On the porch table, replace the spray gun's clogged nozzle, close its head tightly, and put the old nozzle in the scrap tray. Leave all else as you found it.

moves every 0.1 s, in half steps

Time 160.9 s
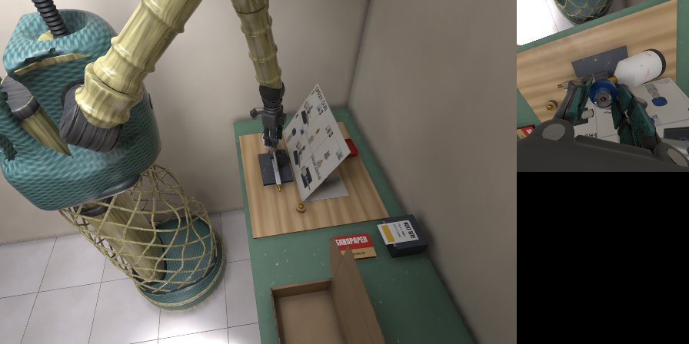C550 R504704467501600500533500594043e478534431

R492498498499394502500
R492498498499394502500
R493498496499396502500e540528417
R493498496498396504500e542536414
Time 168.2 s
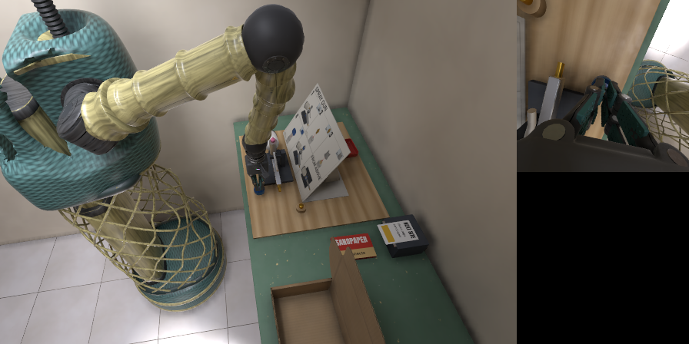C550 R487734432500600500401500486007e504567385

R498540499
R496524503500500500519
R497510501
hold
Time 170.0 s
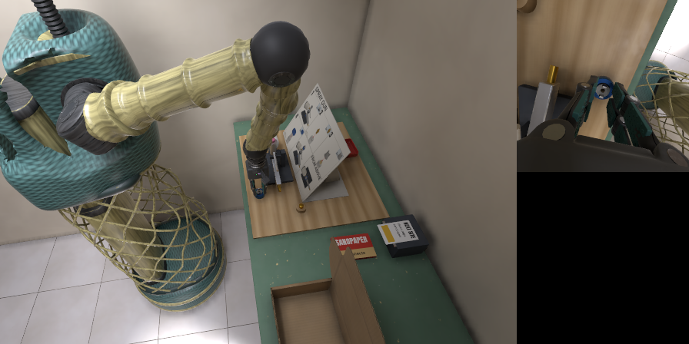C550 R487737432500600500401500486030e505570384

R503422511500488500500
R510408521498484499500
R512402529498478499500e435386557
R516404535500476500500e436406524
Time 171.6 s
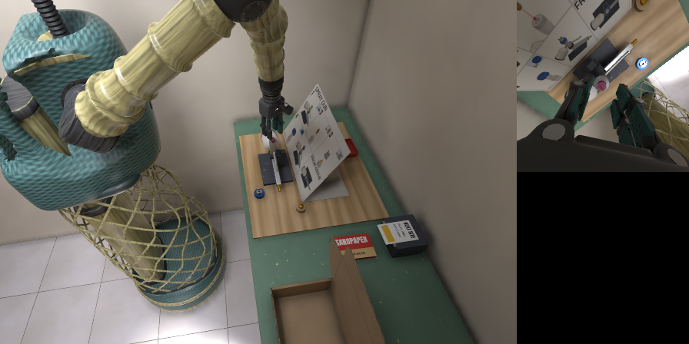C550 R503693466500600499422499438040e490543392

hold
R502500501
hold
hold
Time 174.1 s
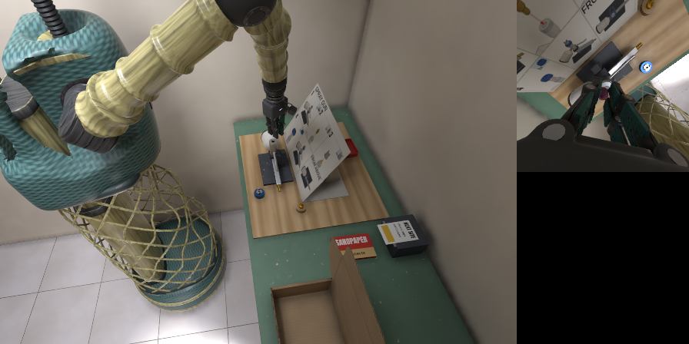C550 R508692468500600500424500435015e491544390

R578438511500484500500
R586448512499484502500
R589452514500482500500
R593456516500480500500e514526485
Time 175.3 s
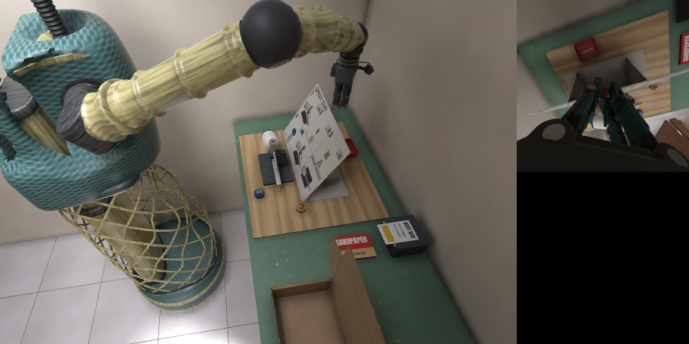C550 R570668476499600499457499410014e503565388

R593514516501488498500
R570510513499492497500
R544506507499494497500
R519502503
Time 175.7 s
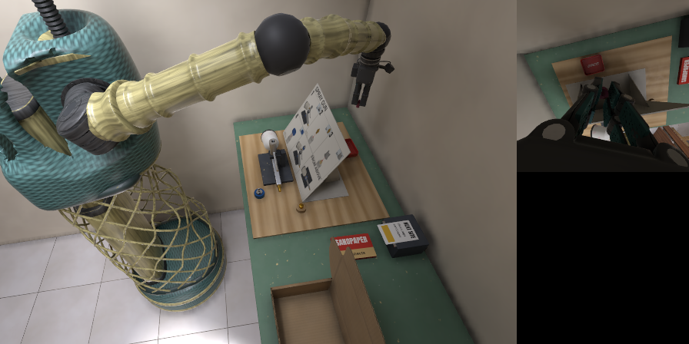C550 R585670478499600499463499407014e507574397

hold
hold
hold
hold
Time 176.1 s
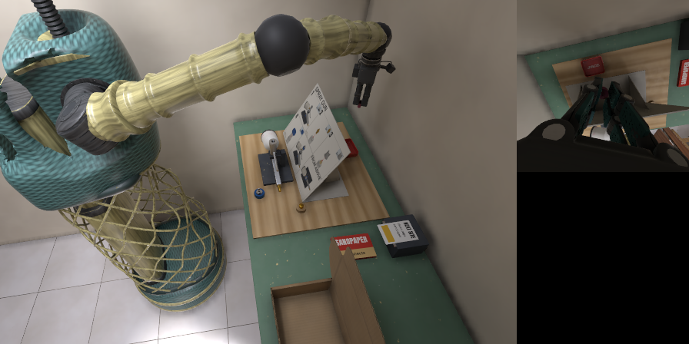C550 R586671478500600500464500407014e507574397

R500514504
R500534509501496498500e509524505
R502564514501492498500e515542510
R503588517500488500500
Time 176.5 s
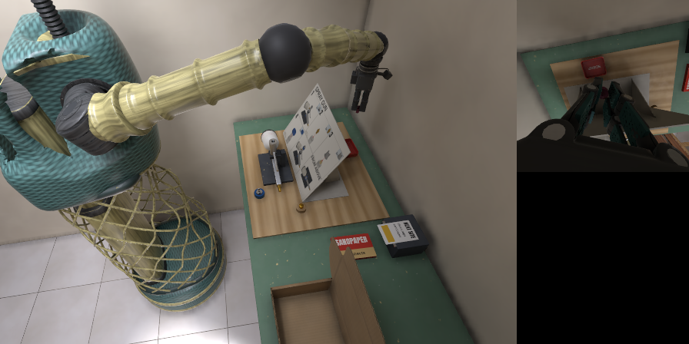C550 R587681480500600500468500405014e509579398

R501600521500484500500
R501600521500482500500
R501600521501482498500
R502604519501482498500e514572525
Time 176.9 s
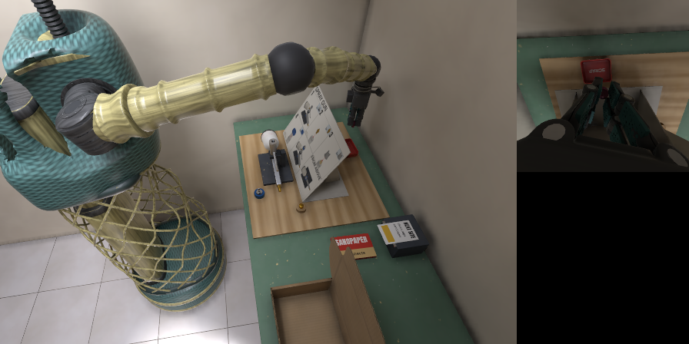C550 R587704485500600500481499402014e512592405

R500604518501482498500e512574524
R501604516501482498500e509572527
R501602516501482498500e507574530
R499600515501484498500e504576527
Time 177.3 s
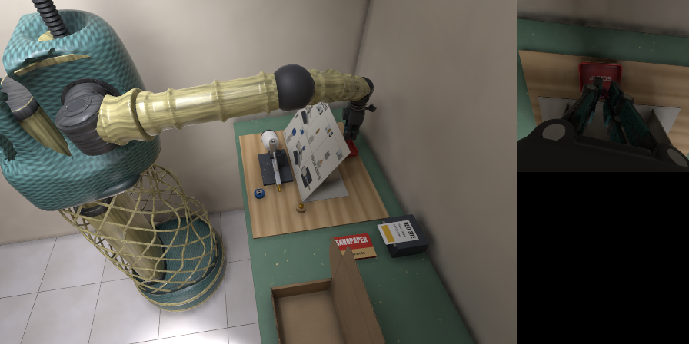C550 R588727488500600499495499400014e514609412

R500588509501490498500
R500570504501496498500
R499546502501498498500
R500526500500498500514
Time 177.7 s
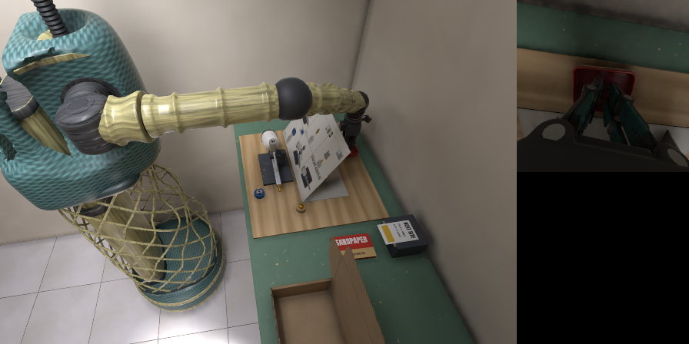C550 R588740489500600500498500400014e514621416

R500508500500500500500
hold
R500502500
hold
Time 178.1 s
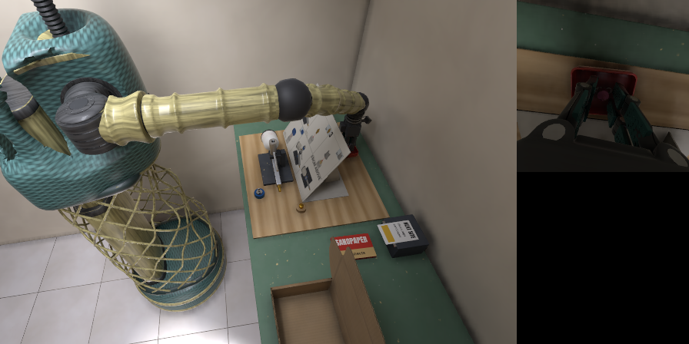C550 R588742489500600500498500400028e514622416

hold
hold
hold
hold
R500484500
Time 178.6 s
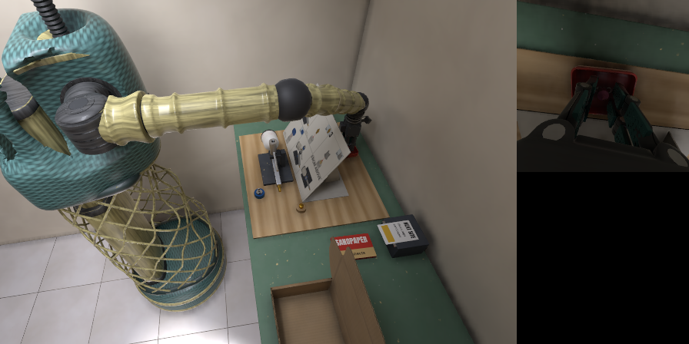C550 R588741489500600500498500400028e514622416

R500468500500500500512
R501454494500506500500
R505448482500512500500
R513448453500520500500
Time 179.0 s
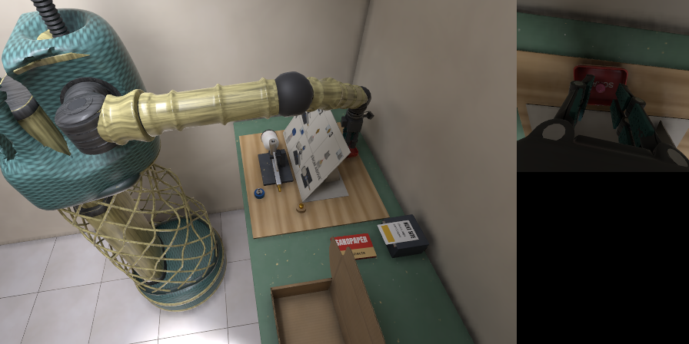C550 R588732487501600500494500400040e515615413

R519458424500528500500e505464442
R521474405500536500500e502474429
R519486402499538502500
R516490398499542502500
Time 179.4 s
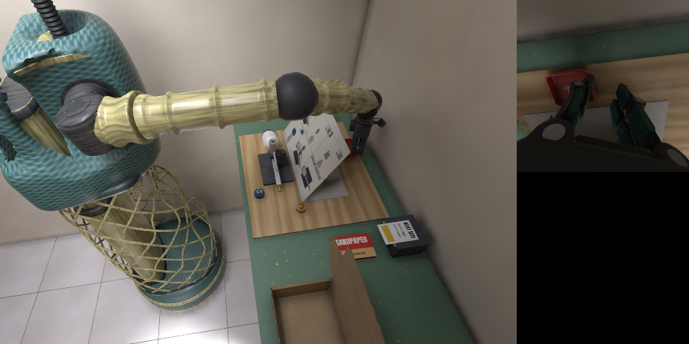C550 R592726468501600500469500405040e515607399

R512494398500544500500
R505498397500546500500
R502498395500548500500e494484432
R495500396499550502500e488482427
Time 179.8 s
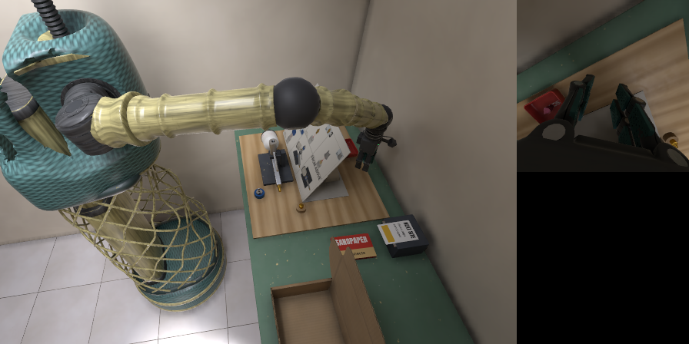C550 R594725445501600500438500422040e514602384

R489502398499550502500
R481500401500550500500
R472500405500552500500
R461498406499552502500
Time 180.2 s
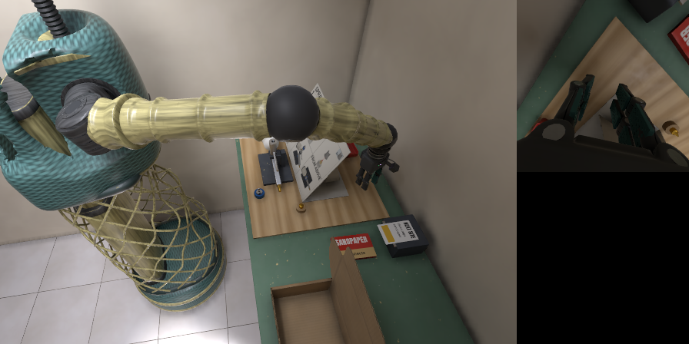C550 R590726423501600500412501452040e510596369

R449498411499550502500e475462435
R435498422499552502500e471456438
R423498436499550502500e469448451
R410498452497550501500e472442468
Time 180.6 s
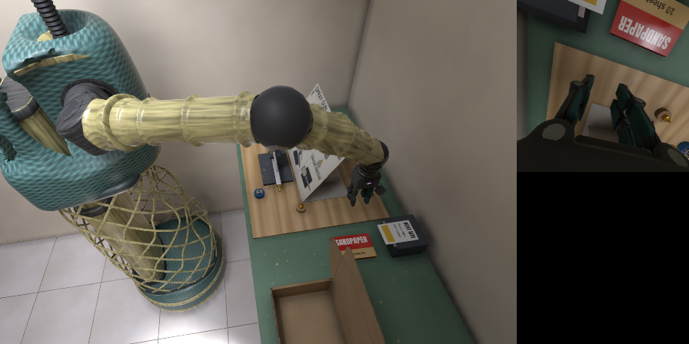C550 R577726405500600501401500489040e504586356

R402498472497548501500e475442483
R396500492499546502500
R398504506499544502500
R400510521499542502500
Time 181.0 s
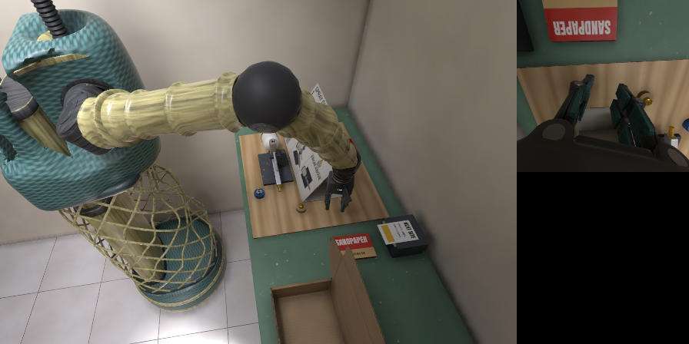C550 R554727402500600500403500526040e499572356

R403514531499538502500
R407516538499534502500
R415518539499530502500e508468590
R437514531499522502500e506482571
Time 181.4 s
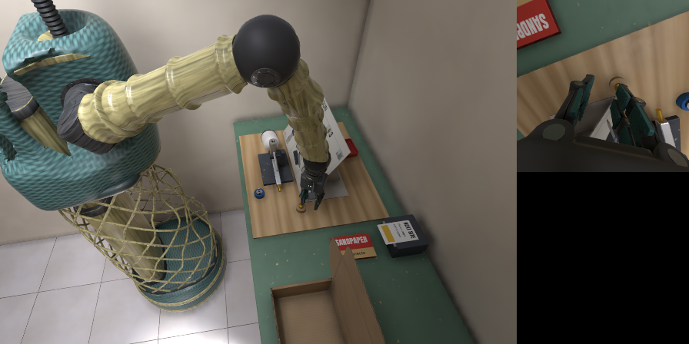C550 R534730409500600500414500550040e500563374

R460510520499512502500
R482504509
hold
R499500502500500500500
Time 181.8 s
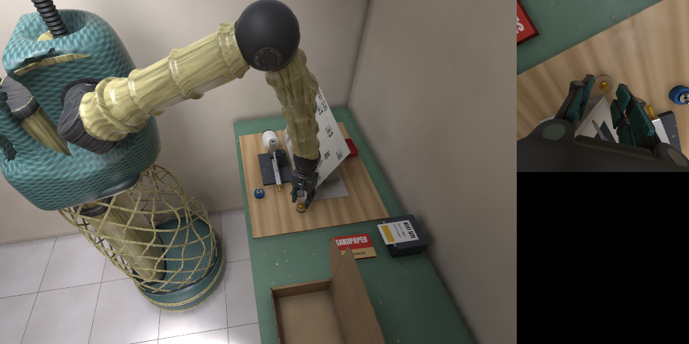C550 R529732412500600500417500555040e500561381

hold
hold
hold
hold
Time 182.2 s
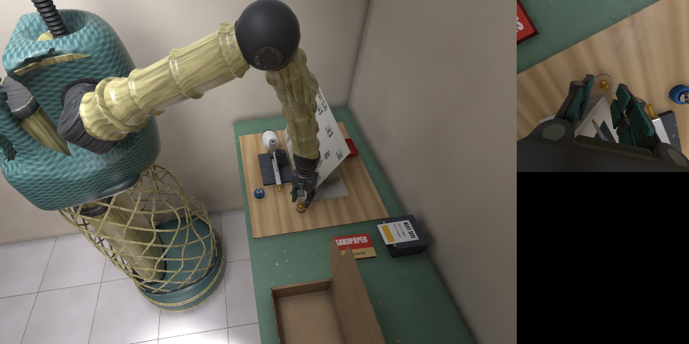C550 R529732412500600500417500555040e500561382

hold
R499510502500500500488
R496522503
R496534503
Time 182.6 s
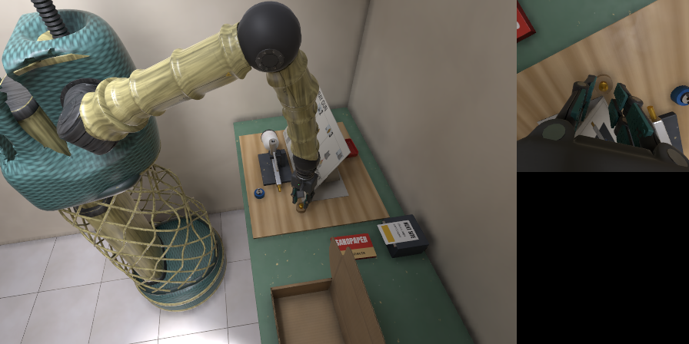C550 R529734412500600500417500555027e502563383

R497540501
R499532502
R499520502
R500508500
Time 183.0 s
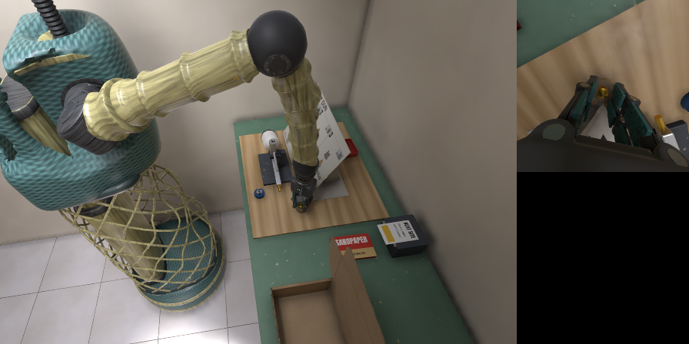C550 R528741412500600500417500555028e504568388

hold
hold
R499500502500500500472
hold
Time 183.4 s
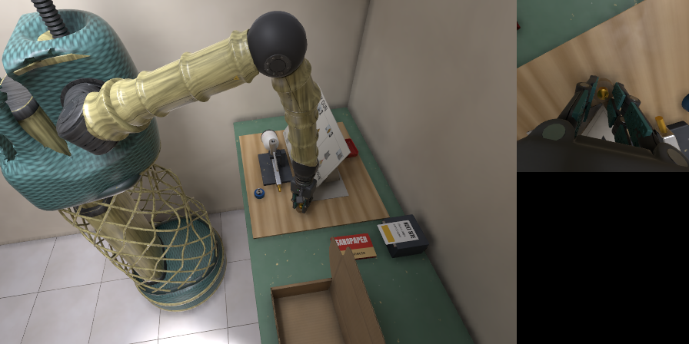C550 R528741412500600500417500555024e505568388

hold
hold
hold
hold
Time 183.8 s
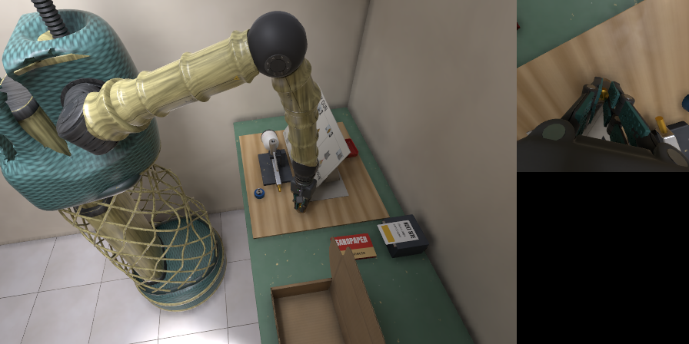C550 R528741412500600500417500555014e505568388

R499484502
R498468504
R495446511500498500500
R488428523500494500500e471446474
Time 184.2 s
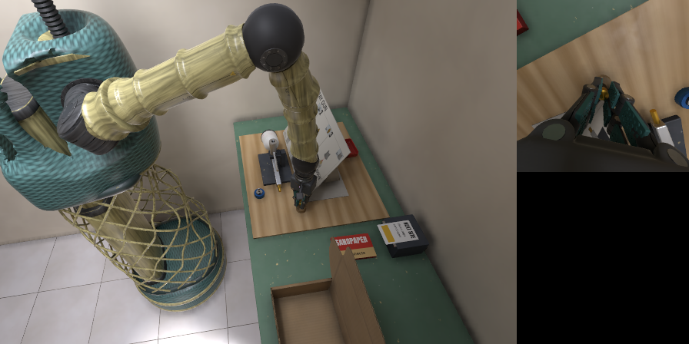C550 R528735413500600500416500555014e502563386

R480420539500490500500e466440483
R473420553499488502500e465440498
R468422562499486502500
R468426567500484500500
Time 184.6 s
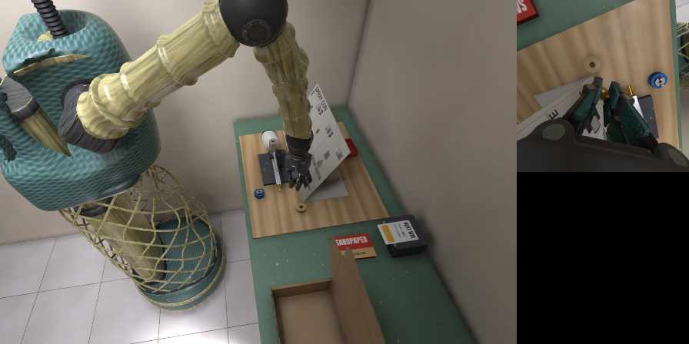C550 R523717424500600500412500547014e494549386

R467430569502484501500
R465432572501484503500
R464436574499484502500
R464442576500486500500e476466517
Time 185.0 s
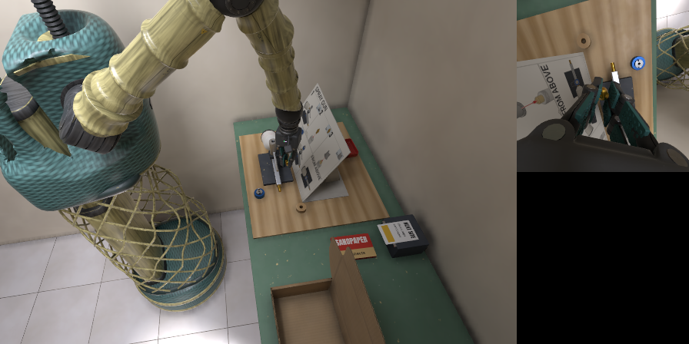C550 R515702439500600499407500536014e487538391

R463446580502486501500e479472519
R463454582501486503500e483478529
R464474583500488500500e492490546
R469494583500490500500e500502556
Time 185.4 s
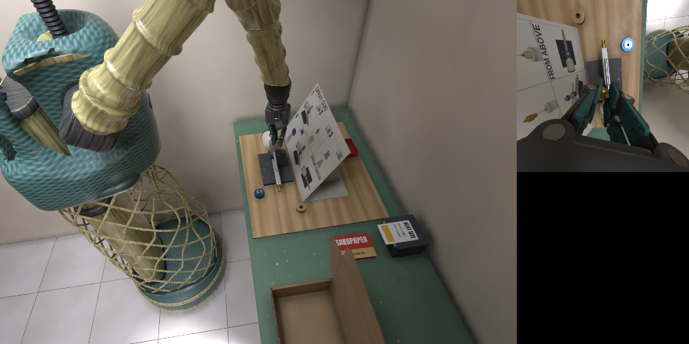C550 R507693457500600499403501526014e483533399

R478510565502492501500e505508552
R487516538
R494510515502498501500
hold
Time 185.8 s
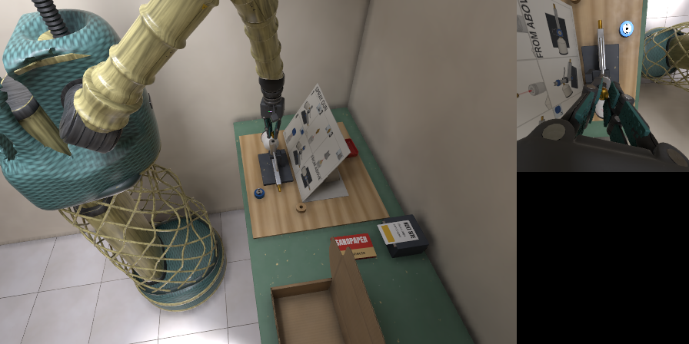C550 R504695467500600500403500522014e484535408

hold
R499500502
hold
hold
